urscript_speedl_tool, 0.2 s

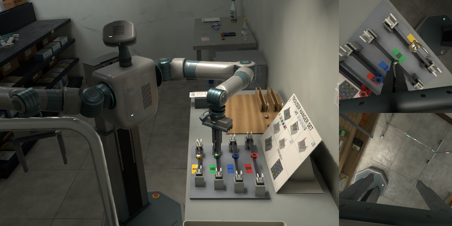R -508 691 978, 0 100 0, -97 0 -26, 128. L 150 849 1235, 0 100 0, -77 0 64, 3. Base. Camera 974, -4 47 88, 100 8 0

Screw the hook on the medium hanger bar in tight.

speedl(in_tool([0.000, 0.000, 0.000, 0.00, 0.00, 0.00]), a=5) # right
rq_move(0) # right
speedl(in_tool([0.000, 0.000, -0.004, -0.01, 0.00, 2.06]), a=5) # left
rq_move(255) # left
set_base([0.000, 0.000, 0.00])
